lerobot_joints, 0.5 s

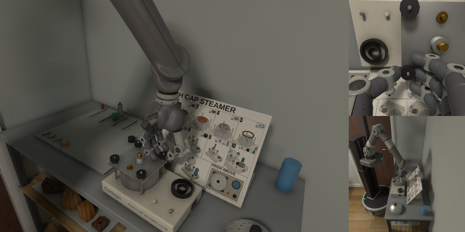R joints 11 34 5 110 -15 41 -126, 568 -61 941, 0 1 -100, -37 93 1, 21, tips 0 -21 175, 30 15 176, 0 24 178, -30 16 176. Torso joints 833. Base. Camera 282 -511 1342, 51 73 -45, 84 -54 7
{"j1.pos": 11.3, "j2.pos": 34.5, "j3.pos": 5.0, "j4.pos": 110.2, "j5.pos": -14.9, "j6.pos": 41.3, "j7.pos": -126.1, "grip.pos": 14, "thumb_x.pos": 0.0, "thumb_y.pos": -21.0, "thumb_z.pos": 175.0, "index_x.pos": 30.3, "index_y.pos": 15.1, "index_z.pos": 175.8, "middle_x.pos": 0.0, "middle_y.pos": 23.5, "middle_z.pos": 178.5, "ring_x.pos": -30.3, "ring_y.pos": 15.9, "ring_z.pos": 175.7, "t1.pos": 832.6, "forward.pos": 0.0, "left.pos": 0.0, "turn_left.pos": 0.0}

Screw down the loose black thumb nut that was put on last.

{"j1.pos": 0.1, "j2.pos": 34.5, "j3.pos": -8.6, "j4.pos": 110.6, "j5.pos": -1.5, "j6.pos": 41.1, "j7.pos": -77.7, "grip.pos": 4, "thumb_x.pos": 0.0, "thumb_y.pos": -19.5, "thumb_z.pos": 174.2, "index_x.pos": 30.3, "index_y.pos": 19.3, "index_z.pos": 177.3, "middle_x.pos": 0.0, "middle_y.pos": 17.8, "middle_z.pos": 176.6, "ring_x.pos": -30.3, "ring_y.pos": 19.9, "ring_z.pos": 177.2, "t1.pos": 832.6, "forward.pos": 0.0, "left.pos": 0.0, "turn_left.pos": 0.0}
